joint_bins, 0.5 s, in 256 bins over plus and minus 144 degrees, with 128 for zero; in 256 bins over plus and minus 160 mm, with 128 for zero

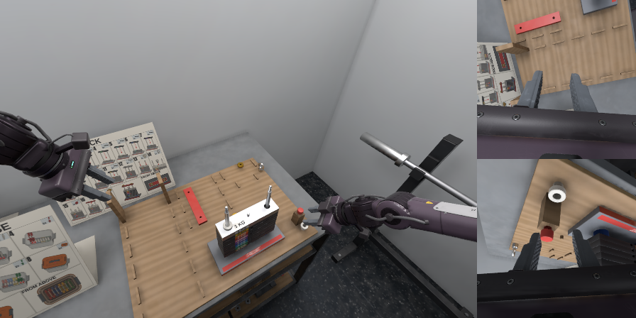R joints 83 73 -124 102 -15 2 58, 494 -283 114, 43 42 -80, -80 58 -13, 42. L joints 122 77 -112 113 -74 18 45, 469 293 358, 21 -32 -92, -98 -12 -18, 37. Torso joints 836. Base. Camera 137 -6 760, 71 -5 -70, -7 -100 0

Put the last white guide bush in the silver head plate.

122 125 129 125 133 126 140 97 128 128 128 128 128 128 128 85 128 128 128 128
